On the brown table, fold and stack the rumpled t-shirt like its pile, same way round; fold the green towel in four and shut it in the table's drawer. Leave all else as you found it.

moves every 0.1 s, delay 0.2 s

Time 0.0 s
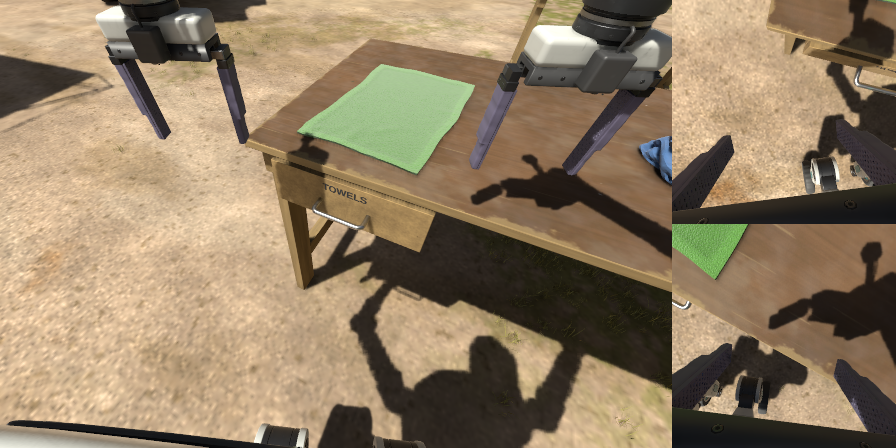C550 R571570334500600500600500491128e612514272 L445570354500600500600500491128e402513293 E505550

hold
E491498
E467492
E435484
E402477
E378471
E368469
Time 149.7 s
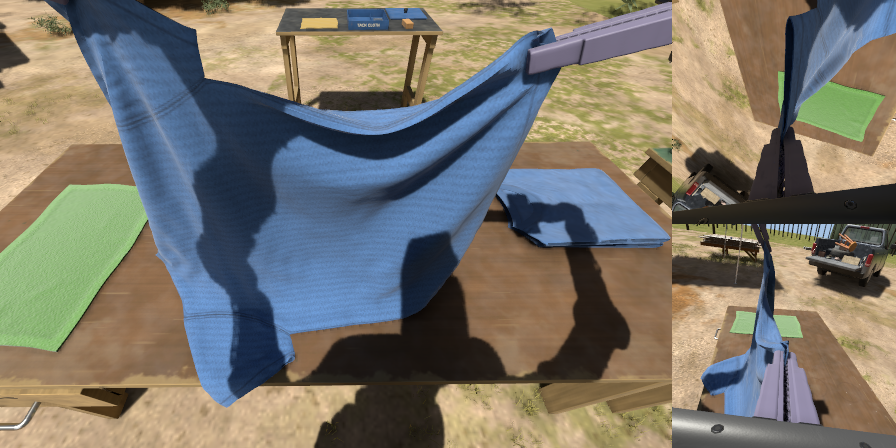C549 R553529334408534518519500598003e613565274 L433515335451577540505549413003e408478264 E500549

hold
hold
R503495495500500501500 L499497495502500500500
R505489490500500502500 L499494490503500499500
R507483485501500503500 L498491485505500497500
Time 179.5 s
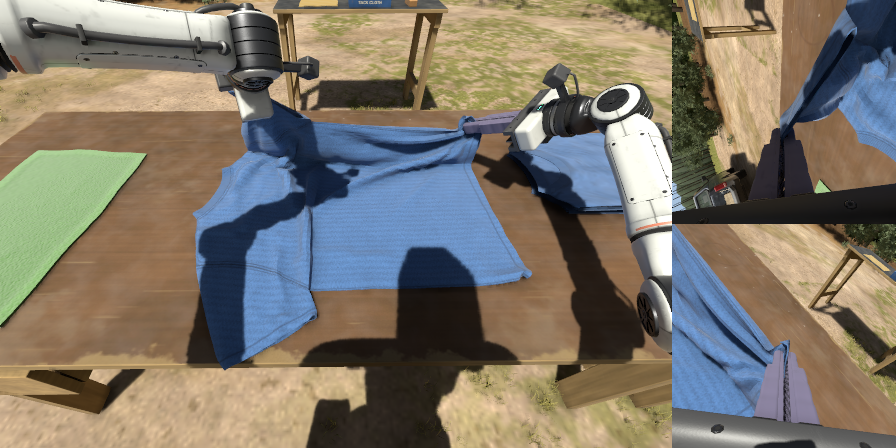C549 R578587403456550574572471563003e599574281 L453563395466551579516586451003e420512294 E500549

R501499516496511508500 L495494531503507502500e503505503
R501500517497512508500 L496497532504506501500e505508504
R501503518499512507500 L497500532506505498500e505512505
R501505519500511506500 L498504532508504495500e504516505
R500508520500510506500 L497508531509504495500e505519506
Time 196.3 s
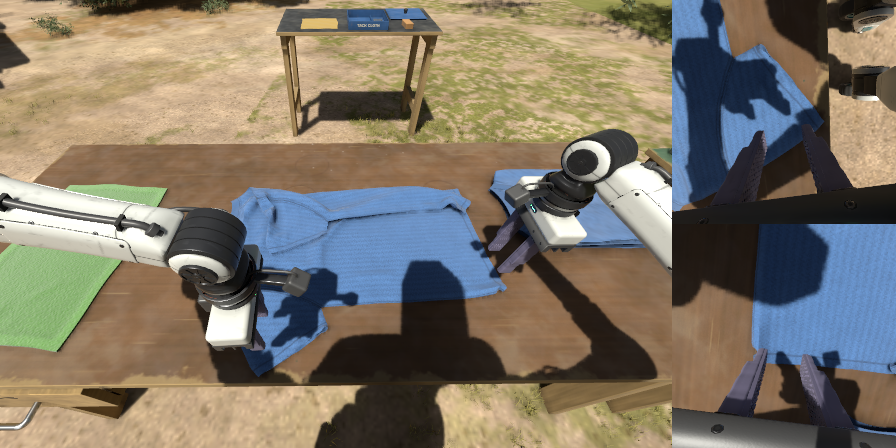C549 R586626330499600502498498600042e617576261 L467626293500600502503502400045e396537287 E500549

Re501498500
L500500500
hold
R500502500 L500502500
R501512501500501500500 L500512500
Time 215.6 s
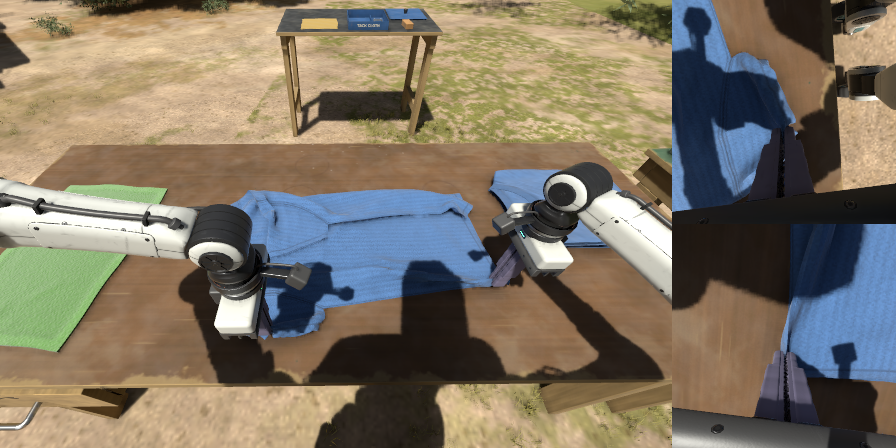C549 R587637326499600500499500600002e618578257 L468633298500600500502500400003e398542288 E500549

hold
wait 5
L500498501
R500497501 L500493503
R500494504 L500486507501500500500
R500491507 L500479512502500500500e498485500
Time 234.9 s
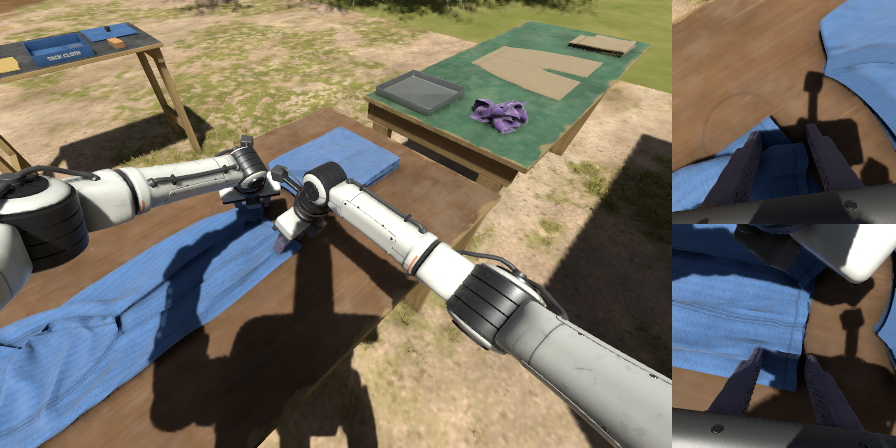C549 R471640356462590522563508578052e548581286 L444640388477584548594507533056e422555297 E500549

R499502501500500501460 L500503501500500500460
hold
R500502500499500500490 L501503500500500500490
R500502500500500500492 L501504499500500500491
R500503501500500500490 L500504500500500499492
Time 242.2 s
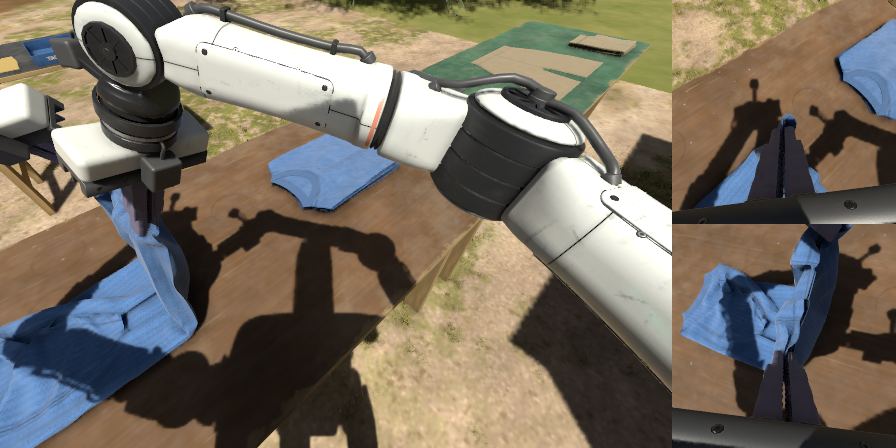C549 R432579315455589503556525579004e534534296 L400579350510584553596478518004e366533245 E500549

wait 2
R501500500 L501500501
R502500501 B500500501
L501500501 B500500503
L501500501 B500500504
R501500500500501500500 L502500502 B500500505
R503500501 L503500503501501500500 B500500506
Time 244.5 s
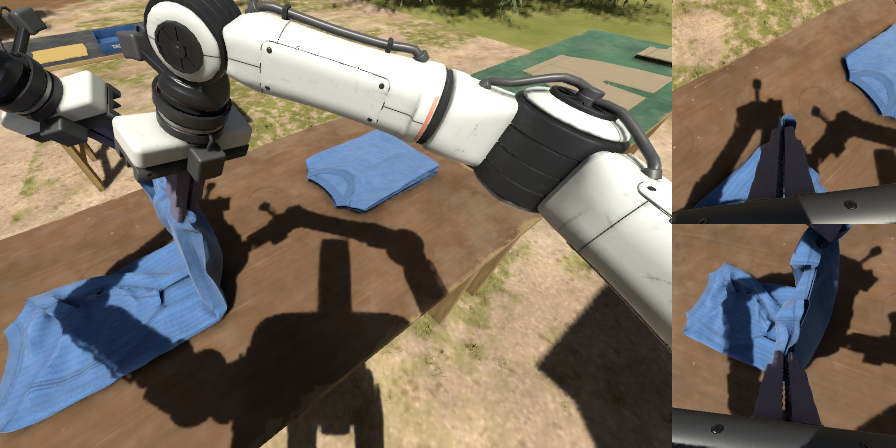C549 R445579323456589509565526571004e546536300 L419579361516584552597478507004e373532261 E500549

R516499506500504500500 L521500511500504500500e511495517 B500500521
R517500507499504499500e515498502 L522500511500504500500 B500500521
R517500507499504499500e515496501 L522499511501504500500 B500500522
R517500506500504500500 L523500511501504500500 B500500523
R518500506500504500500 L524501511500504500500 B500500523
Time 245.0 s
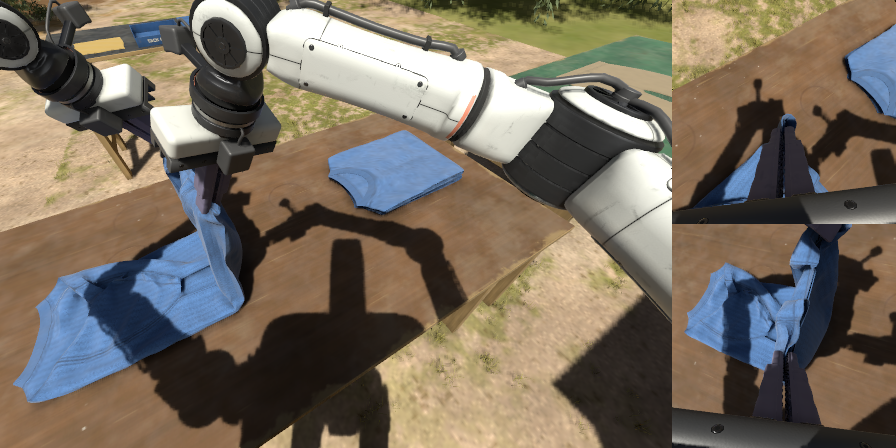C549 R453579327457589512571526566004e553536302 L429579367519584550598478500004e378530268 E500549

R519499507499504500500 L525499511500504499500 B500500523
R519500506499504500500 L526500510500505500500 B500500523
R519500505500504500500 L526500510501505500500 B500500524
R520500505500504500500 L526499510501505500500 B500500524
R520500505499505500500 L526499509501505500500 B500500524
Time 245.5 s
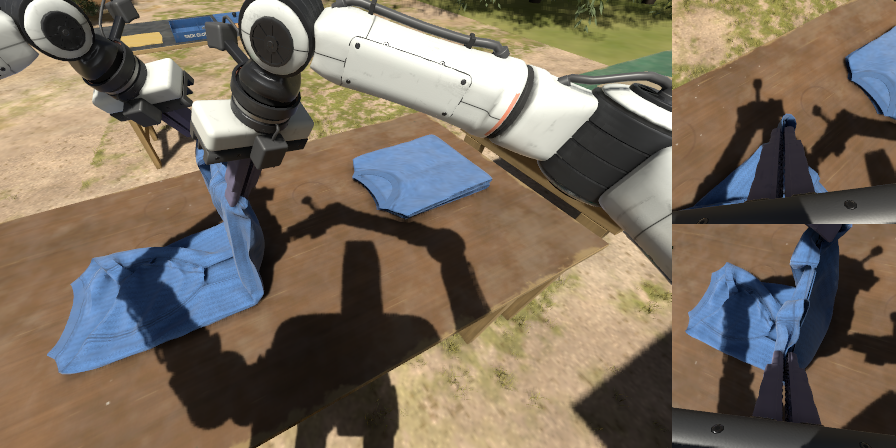C549 R463579330457589516576526560004e563536302 L443579372524585548597478491004e386530278 E500549

R520500505499505500500 L527500508500505500500 B500500524
R521500505500505499500 L527501508500504500500 B500500525
R521500504500504499500 L528500508500504500500 B500500525
R521500503499504500500 L528499508501505499500e518498513 B500500525
R521501503499505500500 L529499507501505499500e518498512 B500500524
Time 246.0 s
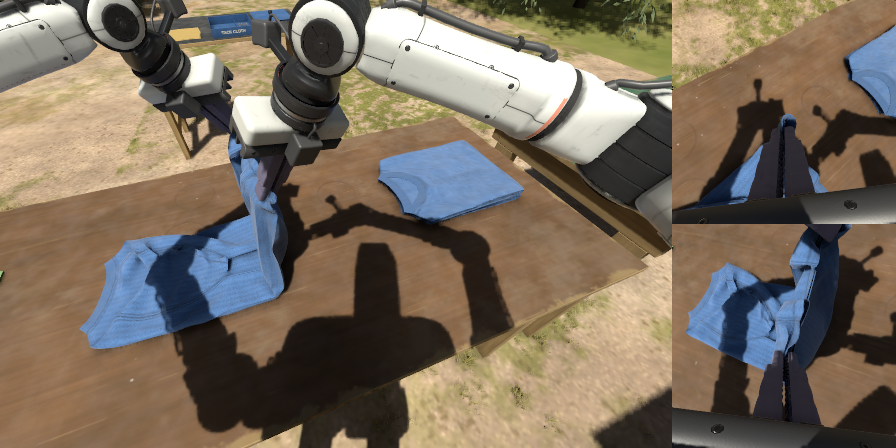C549 R475579333460589520581525553004e572537301 L458579377528585546596478483004e395530286 E500549

R521500503500505500500 L529500506500505500500e519499511 B500500524
R522500503500505500500 L529501506500505500500e521500512 B500500524
R521500502499505500500 L528500505501505500500e519499510 B500500524
R520500501499505500500 L528499504501505500500 B500500523
R521500501500504500500 L528499504500505500500 B500500523
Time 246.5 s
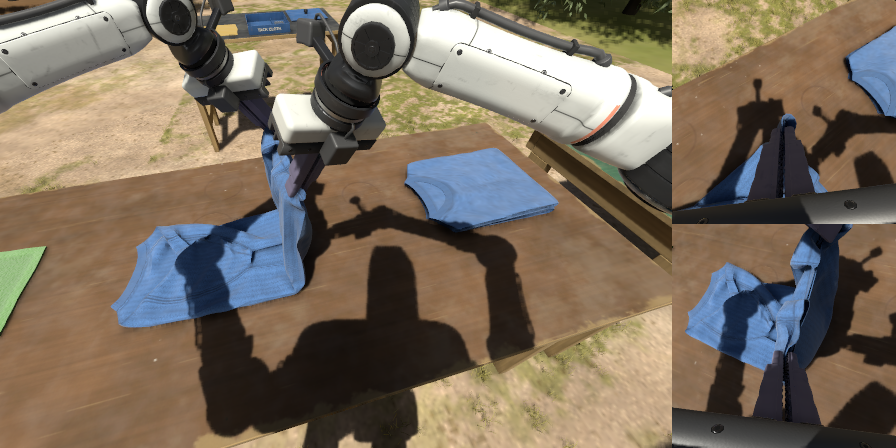C549 R487579335462589524586525544004e583538298 L476579381533584543593478472004e407529293 E500549

R521500501500504500500e518497494 L528500504500505500500 B500500522
R520500501499504500500 L528500503501504500500 B500500522
R519499500499504500500 L527500502501504499500 B500500522
R519500499499504500500 L526499502500504499500 B500500521
R519500500500505500500 L525500502500504500500 B500500520
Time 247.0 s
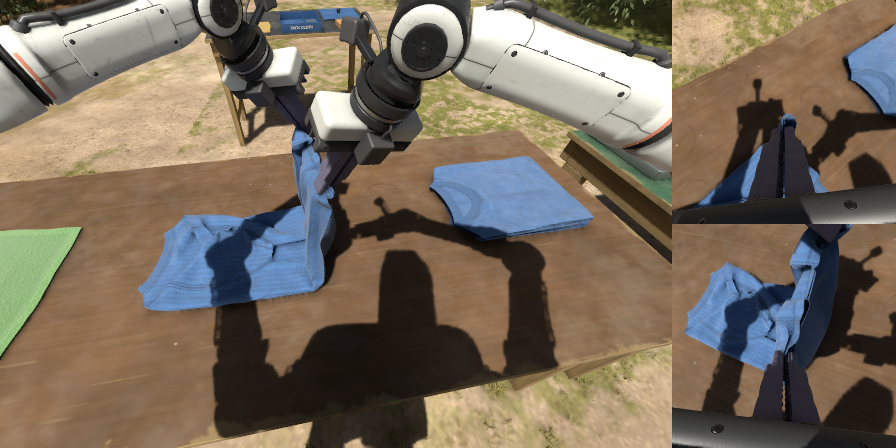C549 R499578336464589527590526536004e592537295 L491578382537584540591478464004e419530298 E500549

R519500500500505500500 L525500501500504500500 B500500519
R518500499499504500500 L524500500501504500500e520498505 B500500519
R517500498499503500500 L523500500501504500500e518498503 B500500518
R516500498500503500500 L522500500500504500500e519498502 B500500517
R516500498500504500500 L522500500500504500500 B500500517
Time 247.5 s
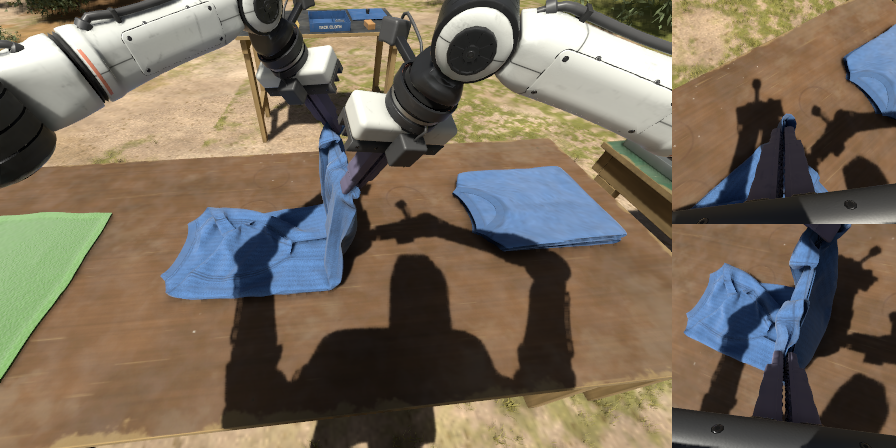C549 R509579336466589530592526529004e600537291 L505578382539584537587478457004e430530300 E500549

R515500498499503500500 L521500500501503500500 B500500516
R514500498499503500500 L519500499500503499500 B500500515
R514500498500503500500 L519500499500503499500 B500500513
R513500498500503500500 L518500499500503500500 B500500512
R512500497499503500500 L517500499501503500500 B500500512
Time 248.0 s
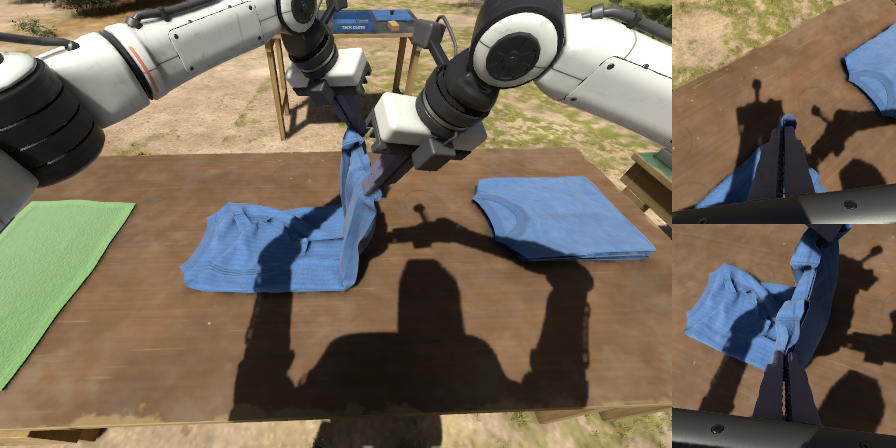C549 R516579335468589532594526523004e606538288 L515579382542584534585477452004e440530301 E500549

R510500497499502500500 L515500499501503500500 B500500511
R509500498500502500500 L513500499500502500500 B500500510
R509500498500502500500 L513500498500502500500 B500500508
R509500498500502500500 L512500499 B500500507
R508500498 L511500499500502500500 B500500506
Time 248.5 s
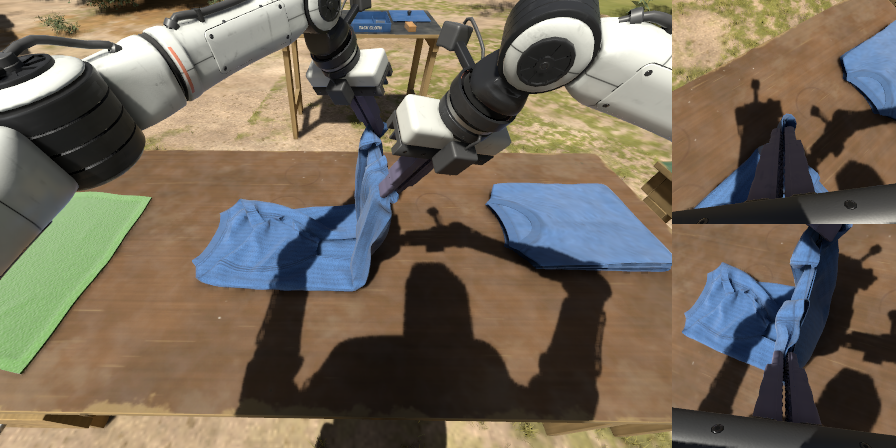C549 R522579334470589534595525518004e610538284 L524579381543584532582477448004e449531301 E500549

R506500498499501500500 L509499499 B500500505
R505500498499501500500 L507500499 B500500504
R504500499500501500500 L506500500501501500500 B500500503
R503500499500501500500 L505500500
R503500499 L504500500
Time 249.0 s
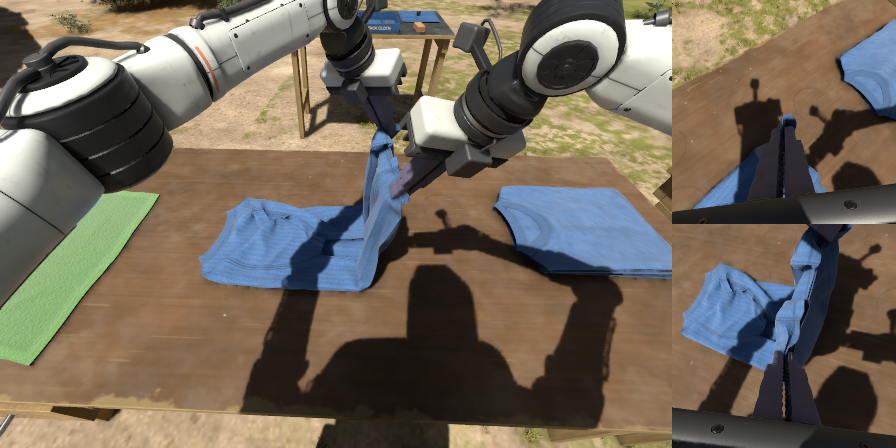C549 R526579334471589534596525516004e613538282 L529579380544584531581478445004e454531300 E500549

L503500500
R501500499 L502500500500501499500
hold
L500500500500500500500
hold
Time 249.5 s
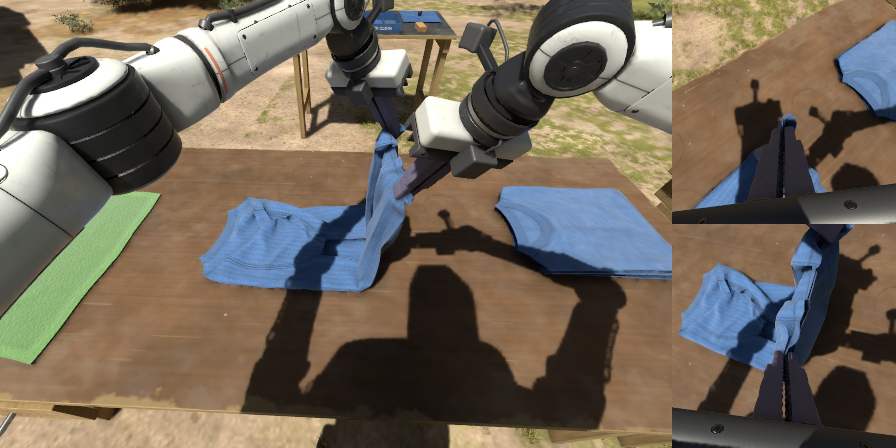C549 R527579333471589535596525515004e613538281 L531579380545584530580477444004e455531300 E500549

R501500499 L501499500
hold
hold
R500500500 L500500500
hold
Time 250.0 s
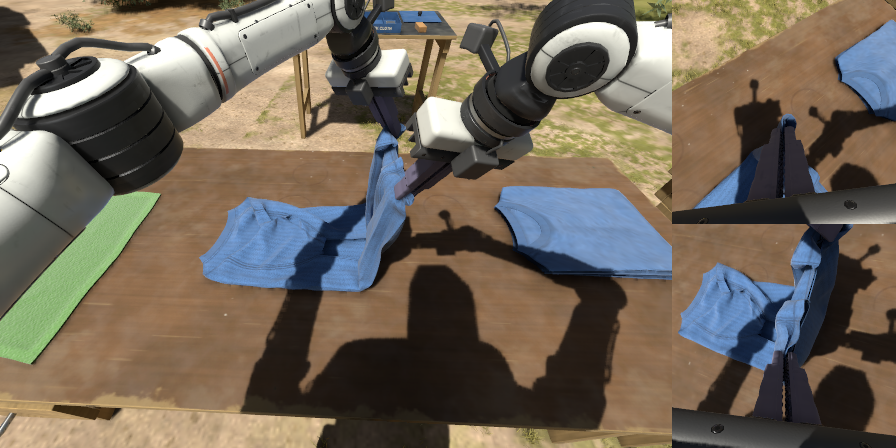C549 R528579333471589535596525515004e614538281 L531579380545584530580478444004e456531300 E500549

hold
hold
R492498499500500501500 L492499502500499500500
R482497499 L484498503500497500500
R471496500499500502500 L474497505500495501500
R464496499499500503500 L467497507499494501500
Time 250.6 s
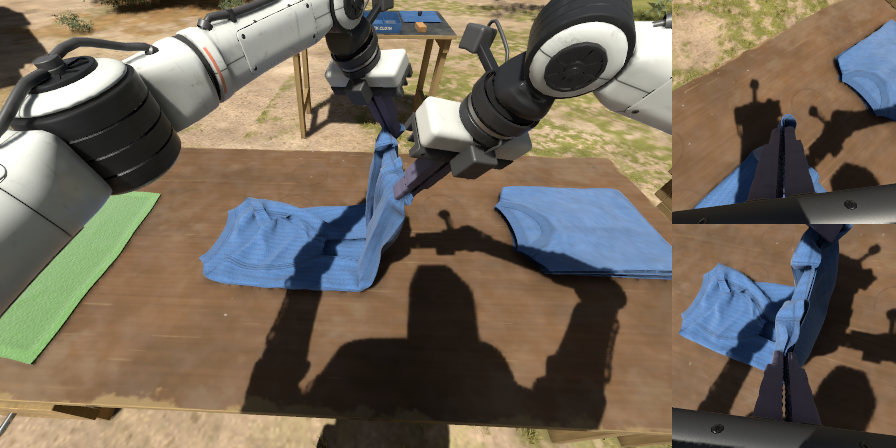C549 R525578333471589535595526515004e611538283 L528578380544584531581478445004e452530300 E500549

R461497499499499504500 L465498507499494501500
R460498499499499504500 L464499506500494501500
R460500499499500504500 L463500507500494501500
R459501499500500504500e472499514 L462502507500494501500e472498498
R460505498499499503500e473500512 L463505506500494501500e475498499
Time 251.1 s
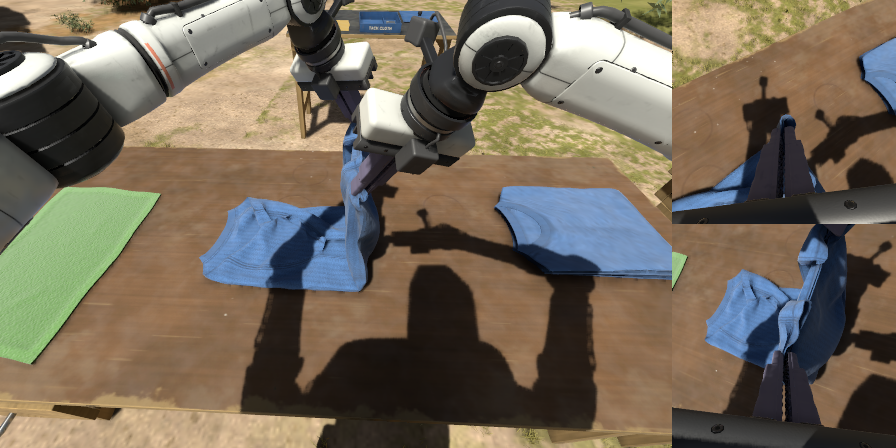C549 R506577334466588534594531515004e597538293 L511577383539585534587479455004e437530301 E500549

R461508498499499503500 L464508506500494501500e475502497
R461512498499499504500 L464512507500494501500e479505498
R462515498499499504500 L465514507500494501500e480506497
R463517498499499503500 L466515506500494501500e480506496
R463517497499500503500 L466517506500494501500
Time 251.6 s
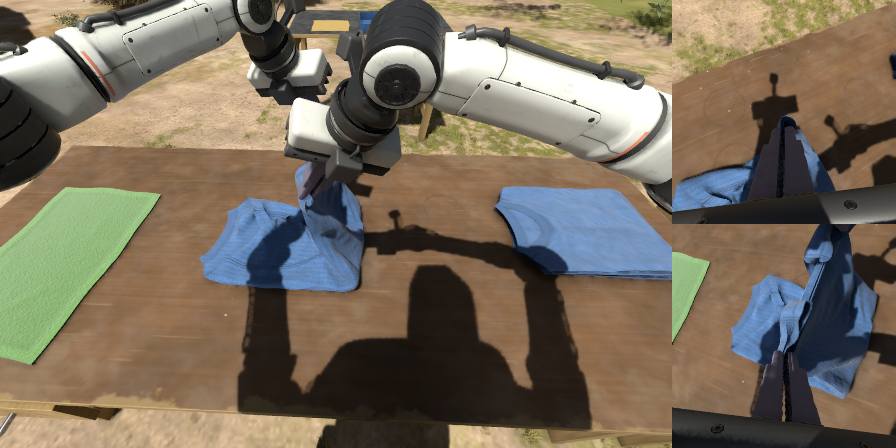C549 R483582334461586534592536515004e582540299 L489582386533587537592480465004e424531299 E500549

R464519497499499503500 L467519506500494501500
R466521497498499503500 L469520506501494501500
R467523497498499504500 L471522506501495501500
R468526497e478514499 L472524506501495501500
R470527497499499503500e478514498 L473526505501495501500
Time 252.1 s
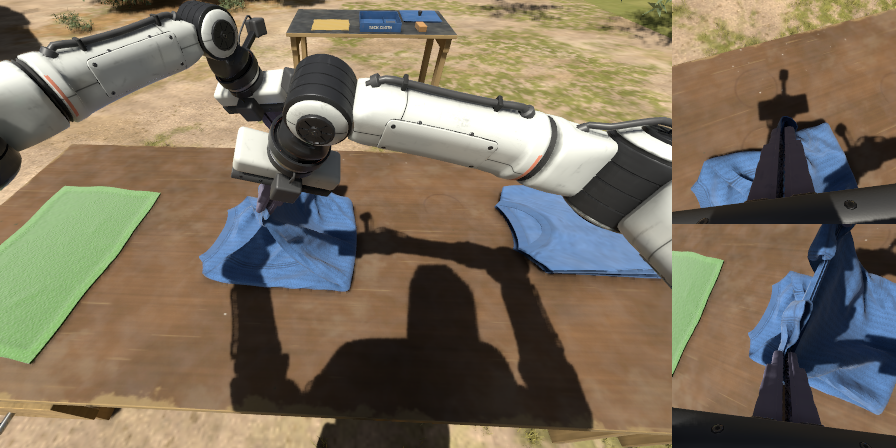C549 R466591335458585533591540514004e567547301 L473592387527588538595482474004e415536297 E500549

R471529496499499504500e480516497 L475527505501495500500
R473531496 L477529505500495500500
R475531497498499503500 L479530505501495501500
R477533497498499503500 L482531504501495501500
R480533496499498503500 L484531503501495501500
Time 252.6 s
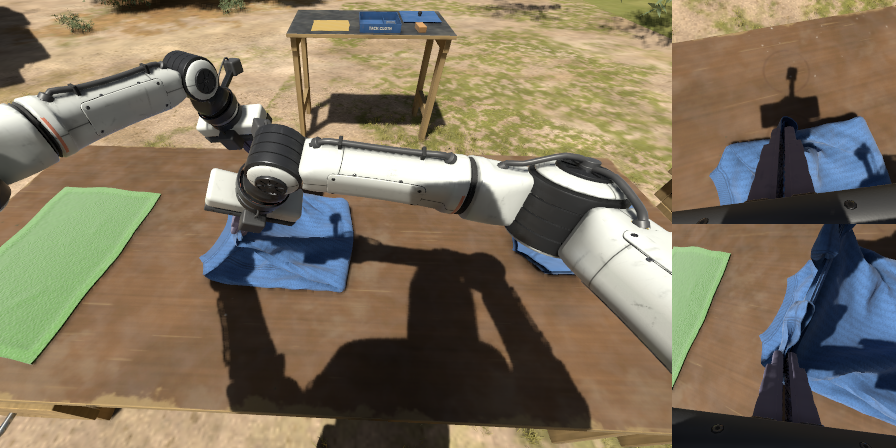C549 R452607336455583533589543514004e555556299 L460608388523589539597483482004e410543295 E500549

R485527496499498503500 L488525504501496501500
R490520496 L493517504501497500500
R493511495 L498509504
R496504495 L500502503
hold
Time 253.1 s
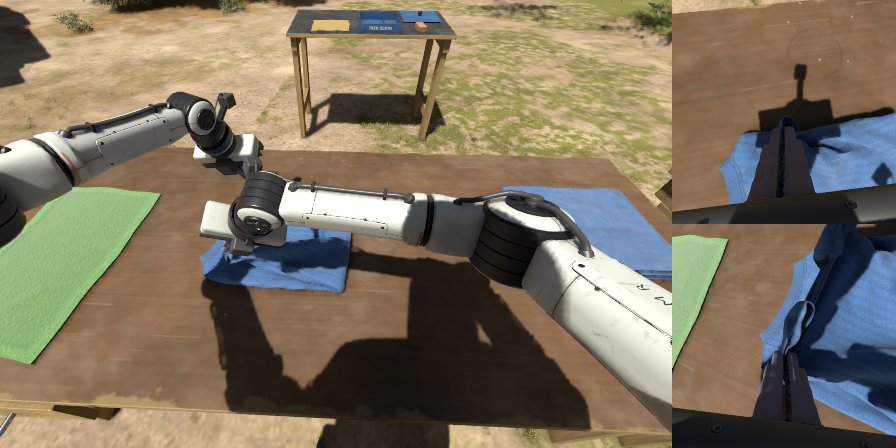C549 R445622337452581533588546514004e550563296 L452622388519590539598484489004e410549294 E500549

hold
hold
hold
R497504495 L501502503
R496509495498499501500 L501507503
R495514495e496504498 L500513504502500500500
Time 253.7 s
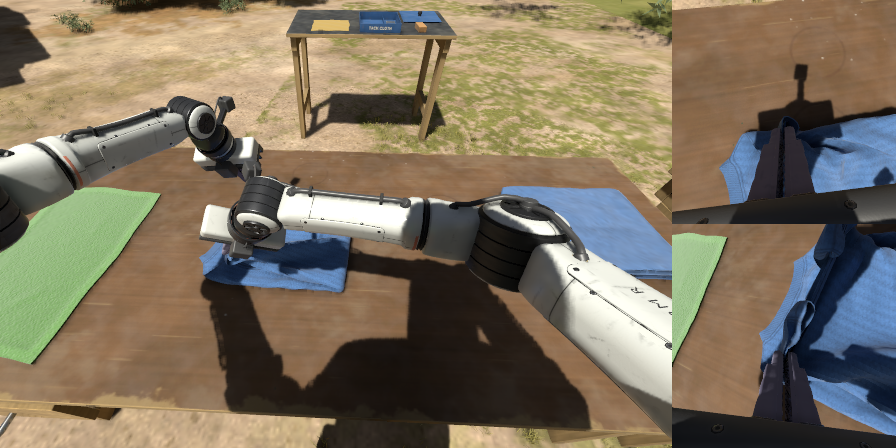C549 R445623337452581533588546514004e550563296 L452623388519590539598484489004e410549294 E500549

R495519495 L500516505503499500500
R495520494498499502500 L499518504
R495520494 L499518504e504507499
R495517494 L500514504502500499500e504505500
R495512494 L501510504
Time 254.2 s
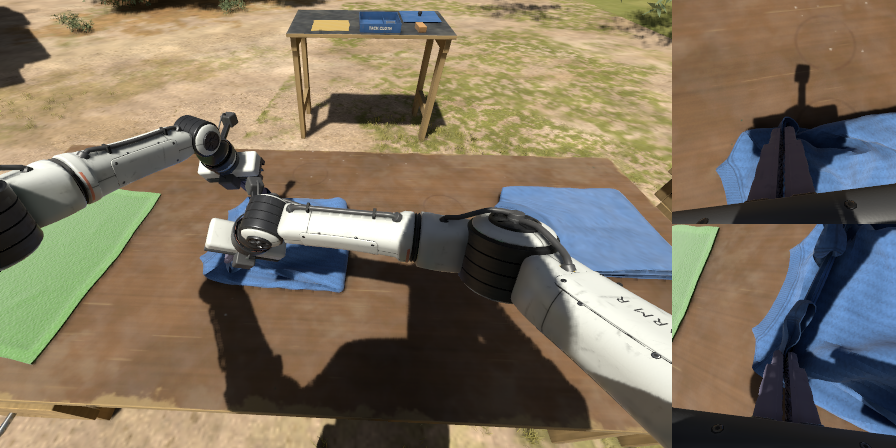C549 R443633337451581532587547513004e548567294 L451633389518589541598485489004e411554294 E500549

R496506494
L502500504
hold
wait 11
R500500500500500500500 L500500500500500500500
hold
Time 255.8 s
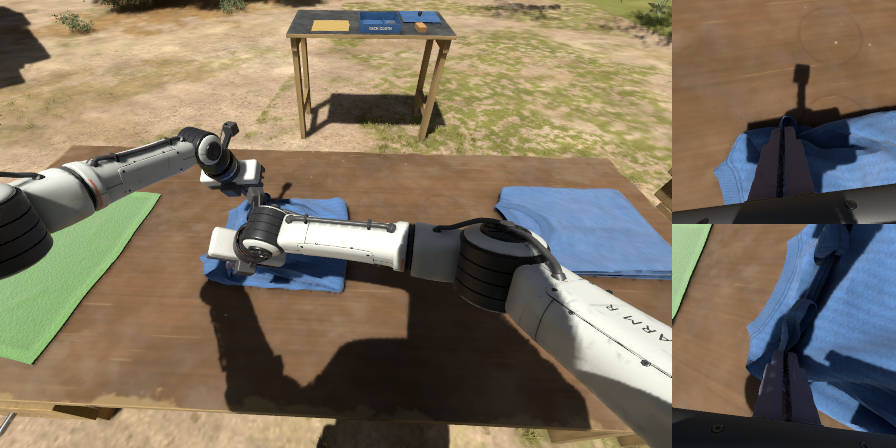C549 R443635337451581532587547513004e547569293 L451636389519589541598485489004e412555294 E500549

hold
hold
R500500500500500500500 L500500500500500500500
hold
hold
hold
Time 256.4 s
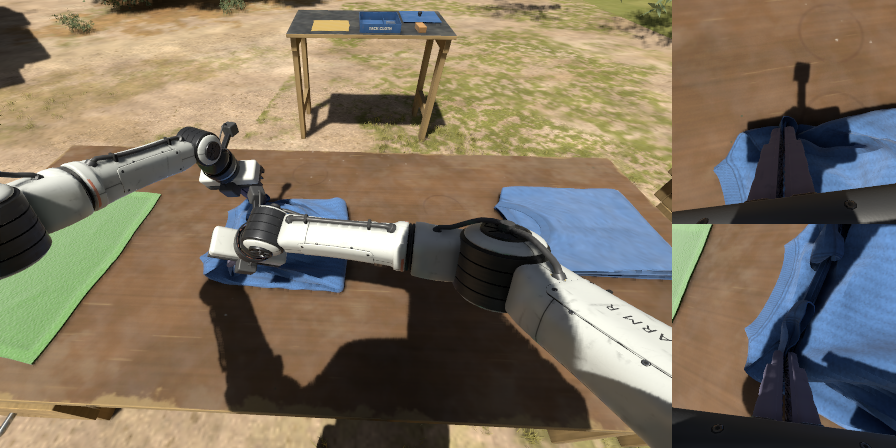C549 R443635338452581534588547513004e547569293 L450636388518590540598485489004e412555293 E500549

hold
R499500498499499500522 L501500502501500500522
hold
L501500501
hold
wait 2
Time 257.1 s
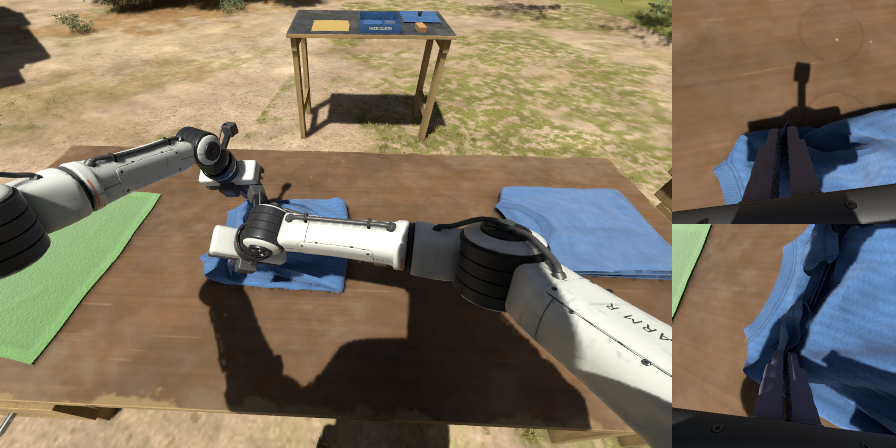C549 R443635338452581533588546513011e546569293 L450636388518590540598485489026e412555293 E500549

hold
hold
hold
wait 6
R489501493498497504500 L494499505502499499500
R477500488497495508500 L486498508
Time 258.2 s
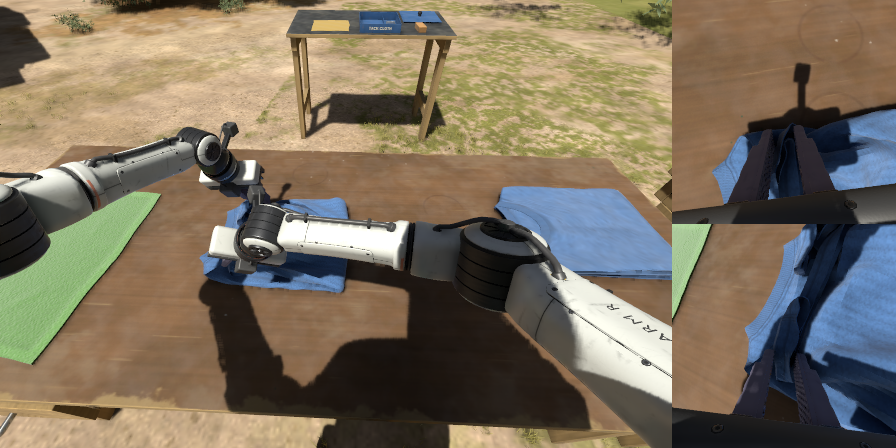C549 R443635337451581532587547514026e547569293 L450636388519589541598485489026e412555293 E500549

R468498491499495511500 L474498507501499499500
R465496496500495513500 L466497504
R466492498500495514500 L462494502
R471486500500496513500e490502496 L464489501
R488479501500498508500 L468482499
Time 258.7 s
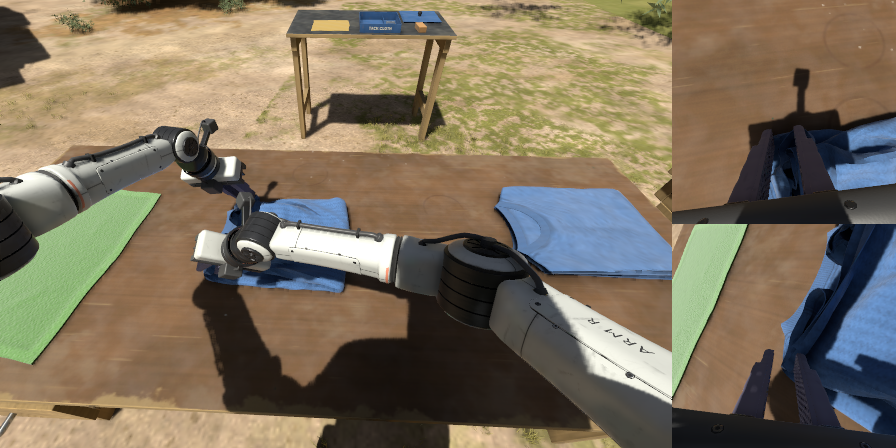C549 R427634334433570525574564520026e541574289 L436634391519588543598484490026e407556291 E500549

R507475501 L472477496
R518472501 L478473493
R522471500 L481472491e478482488
R525471500 L482474489
R526474500 L484475489
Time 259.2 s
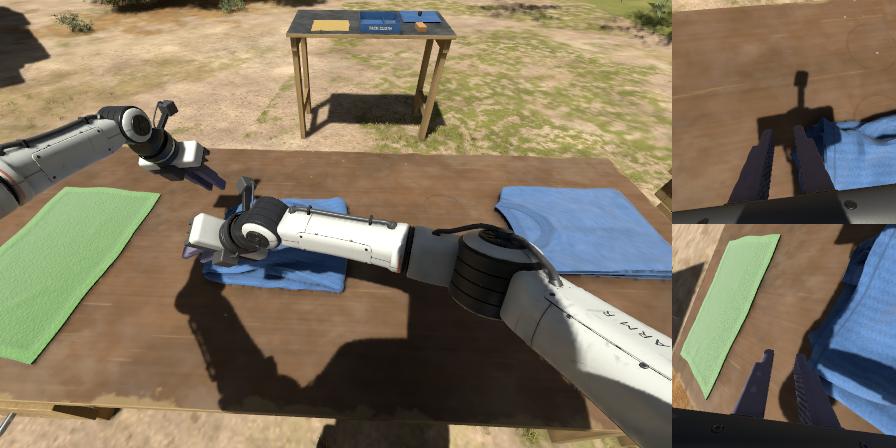C549 R430619334428565524569569521026e549570293 L421621388519588543598484490026e396549286 E500549

R528476500501499498500 L484477489500502499500
R530478500501498497500e528485507 L483480489500503500500
R532479500501497496500e528481507 L482483488500504500500
R533481500502497494500 L483484488500505500500
R533482500502497493500 L483485488500506500500
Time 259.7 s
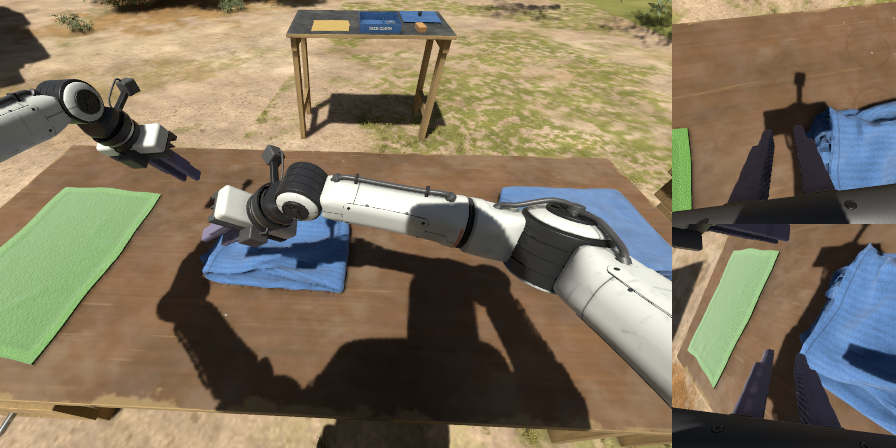C549 R446606334430567524571566524026e565563297 L412609382521588542598484486026e387544279 E500549

R533482501502497494500 L484485488500506500500
R534483502502497494500 L484486488500505500500
R535485502502497494500 L485487488500505500500
R535486501502497494500 L486488488500505500500
R536486501502498494500e524482497 L486489488499505500500
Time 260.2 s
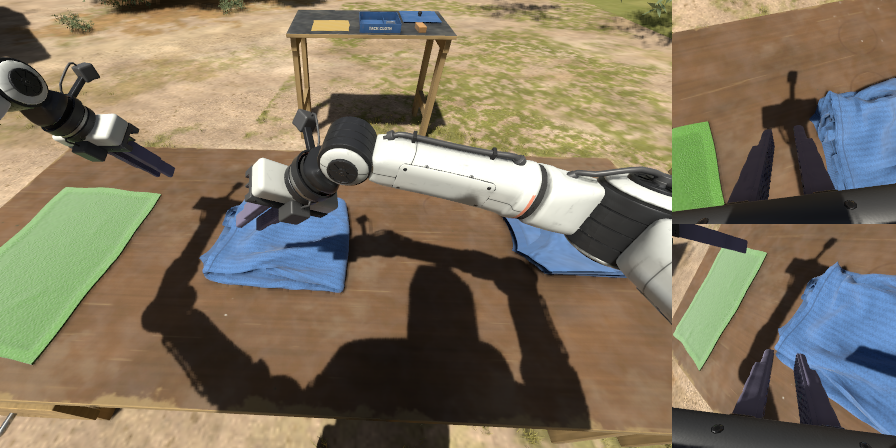C549 R467596335438575523577555531026e579554297 L402600374525588540595484475026e381542273 E500549

R536487502502498494500 L487491488499505500500
R537489502502497494500 L488491488500505500500
R537490502501497494500 L488492488500505500500
R537491503501497494500 L489493488500505500500
R537492503502498494500 L490494488500504500500
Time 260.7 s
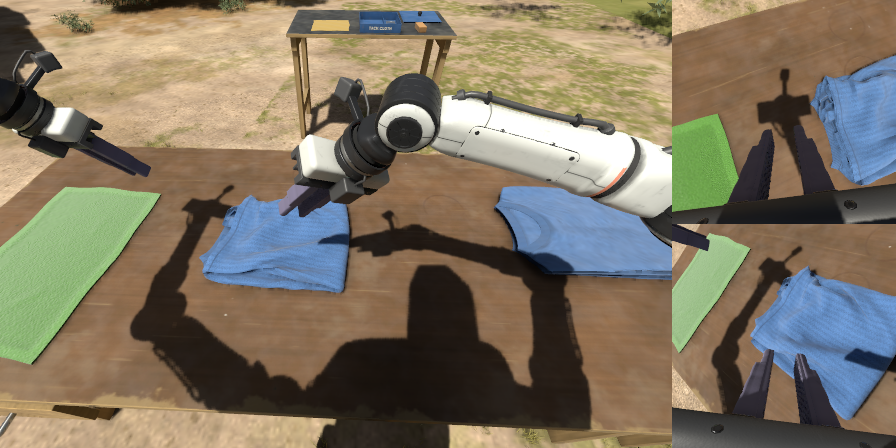C549 R488589336445580524581545537026e593546294 L395595368529588537592484466026e377540268 E500549

R538494503502498494500 L490495487500504500500
R539495502502498495500 L491496487500505500500
R537497502502498495500e523492486 L492498488500505500500
R530499503501498496500 L494500491500503500500
R521499502500498497500 L496500493500502500500
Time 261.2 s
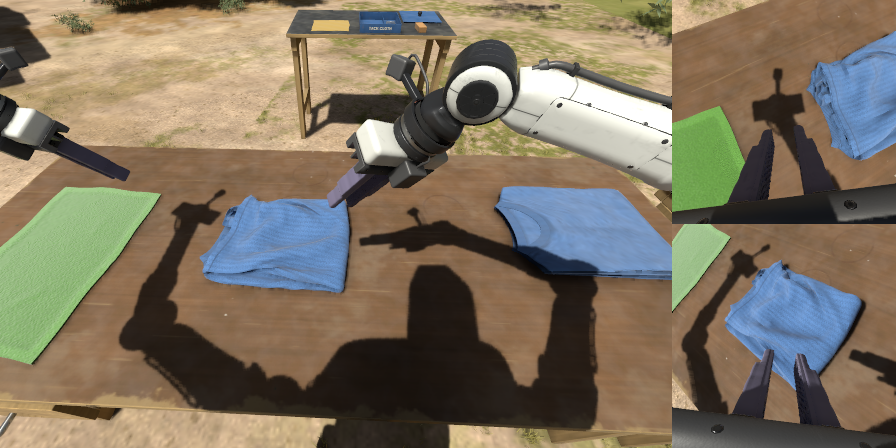C549 R507586337452584525584536542026e606542287 L390593361532588535589484458026e374539263 E500549

R511500501500499498500
hold
R500500500 L500501500
hold
hold
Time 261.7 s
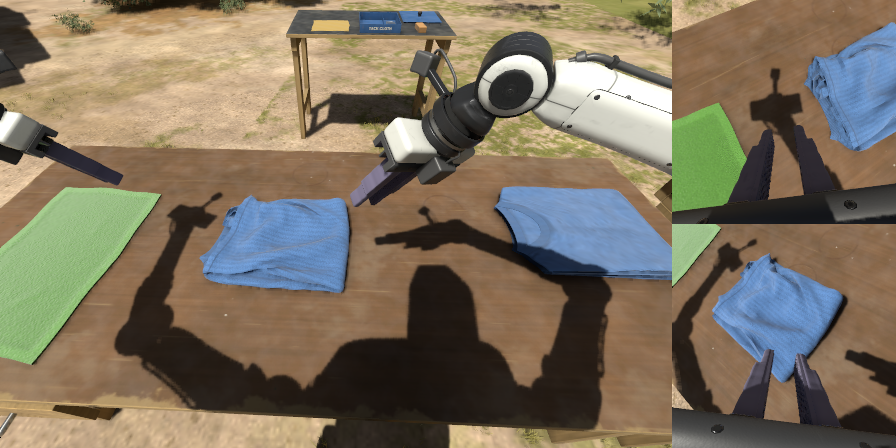C549 R513586337454585524584533543026e609542285 L389593360533588534589484457026e373540262 E500549

hold
B497500500
B486500500
B472500500
B459500501
B449500501
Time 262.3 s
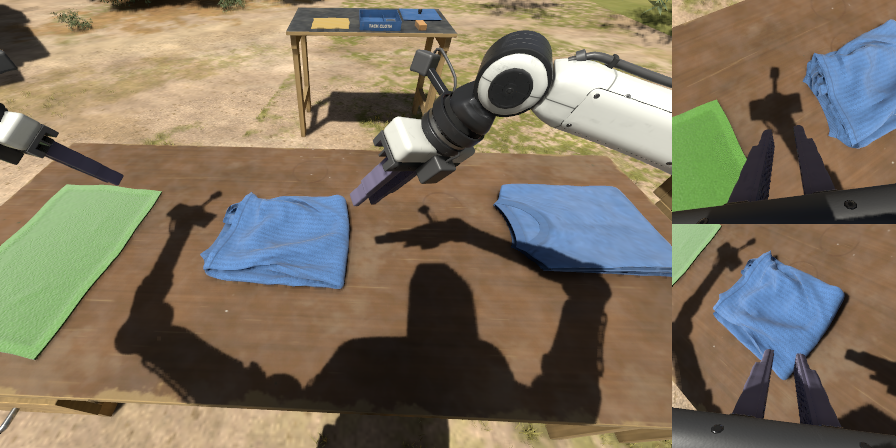C549 R512586337454585524584533543026e609542284 L389594359533588534589484457026e373539261 E500549

B443500501
B442500501
B445500501
B452500500
B463500500
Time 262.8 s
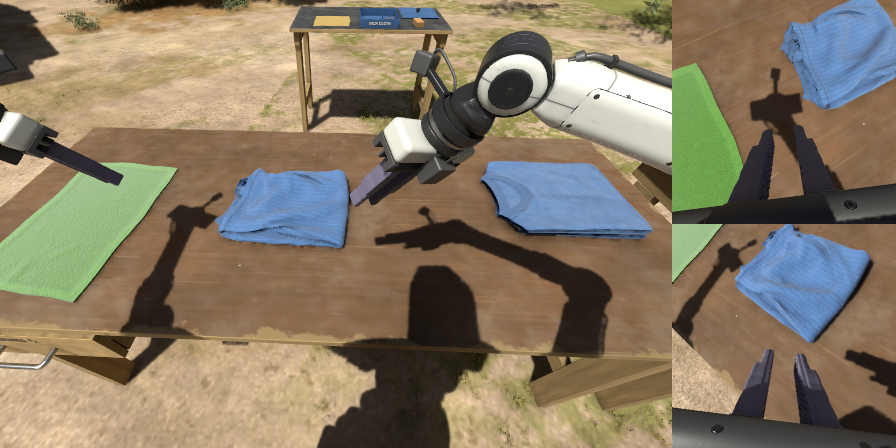C549 R512586337454585525584533543026e609542286 L389593360533588535589484457026e373540262 E500549

B476500500
B490500501
B499500506
B502500518
B501500532
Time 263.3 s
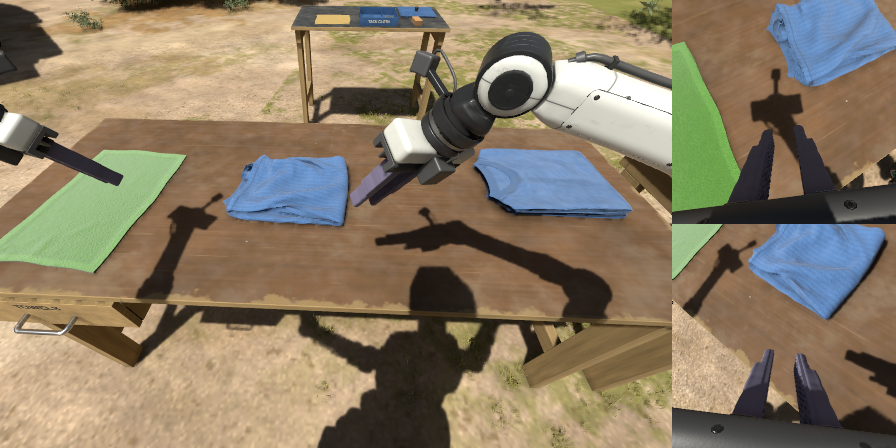C549 R512586337454585525584533543026e609542284 L389593360533588534589484457026e373540262 E500549

R498499499 L498499498 B500500545
L498500498500500500500 B499500556
R499500500 L498500499 B499500564
B500500569
R499500500 B500500572
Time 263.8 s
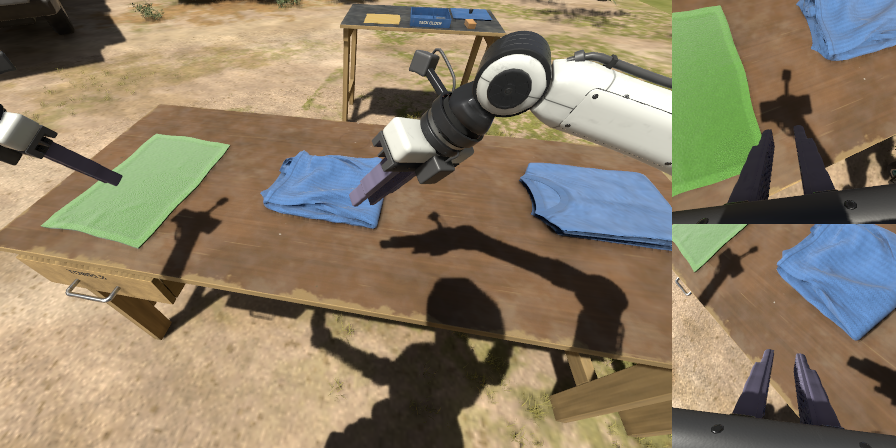C549 R512586337454585524584533543026e610542282 L389593359532588534589484457026e374540265 E500549

B500500572
B500500570
B500500564
B500500556
R501500500 B500500546
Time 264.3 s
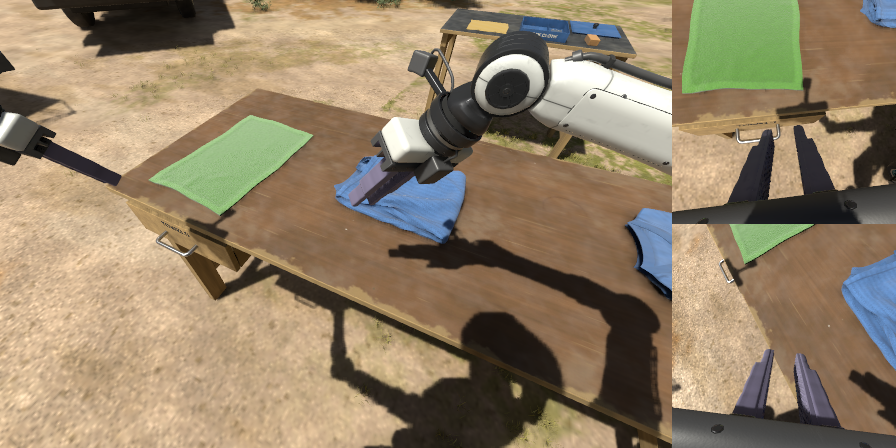C549 R512586337454585524584533543026e608542286 L389593359533588534589484457026e373540261 E500549

L501500500 B500500534
R501500500 L502500501 B500500521
R502500500 B501500508
R502500500 L502500501 B508500501
L501500501 B521500499
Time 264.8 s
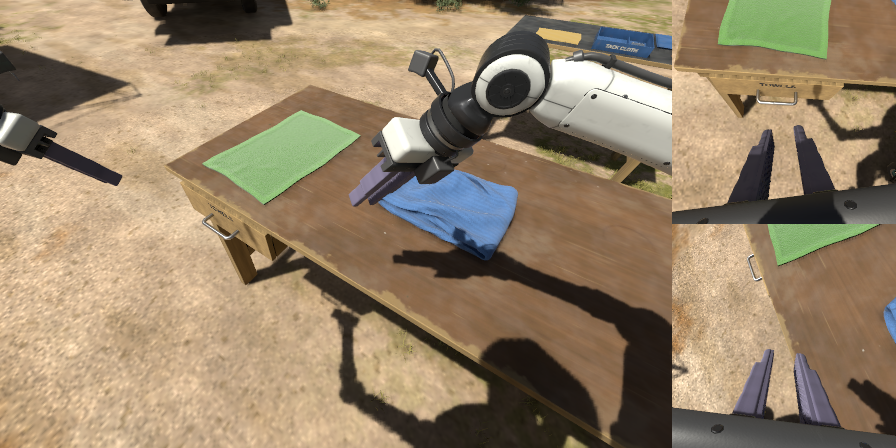C549 R512586338454585525584533543026e608542285 L389593360533588534589484457026e373540261 E500549

B535500500
B546500501
B554500501
B559500500
B560500500
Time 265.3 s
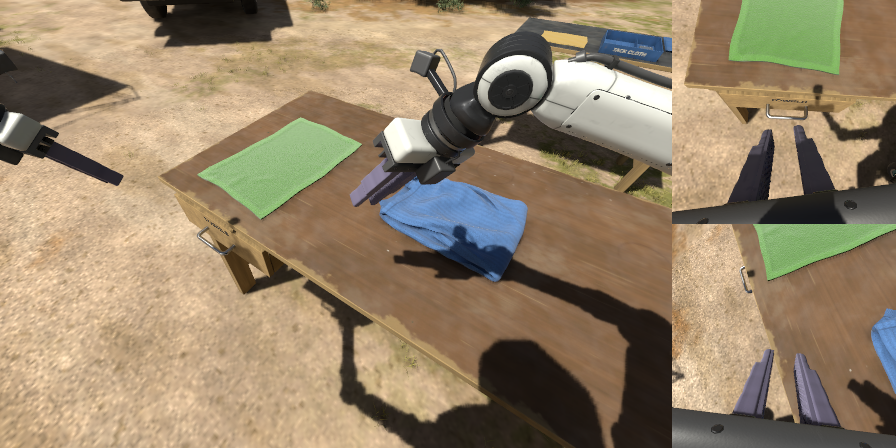C549 R512586337454585525584533543026e609542282 L389593360532588534589484457026e373540259 E500549

B558500501
B553500501
B544500501
B533500500
B520500500
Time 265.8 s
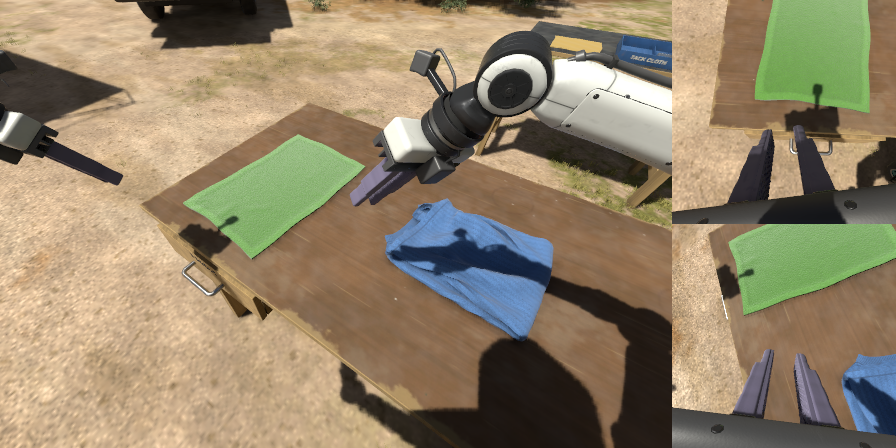C549 R512586337454585524584533543026e609542283 L389593359532588534589484457026e373539259 E500549

hold
hold
hold
hold
hold
